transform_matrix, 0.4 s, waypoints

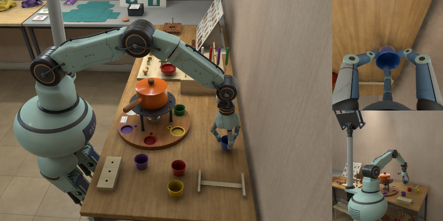R 662 -63 53, 10 -3 -99, 93 -35 11, 47, tips 0 -31 146, 28 16 146, -27 15 146. Base. Camera 518 -928 882, -9 78 -62, 100 9 -3
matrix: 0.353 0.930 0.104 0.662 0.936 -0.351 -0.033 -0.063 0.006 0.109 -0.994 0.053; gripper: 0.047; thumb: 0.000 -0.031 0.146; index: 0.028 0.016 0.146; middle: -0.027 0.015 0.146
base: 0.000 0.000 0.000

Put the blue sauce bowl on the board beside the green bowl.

matrix: 0.686 0.724 0.072 0.572 0.728 -0.684 -0.053 0.070 0.011 0.088 -0.996 0.084; gripper: 0.032; thumb: 0.000 -0.015 0.140; index: 0.007 0.005 0.138; middle: -0.008 0.005 0.137
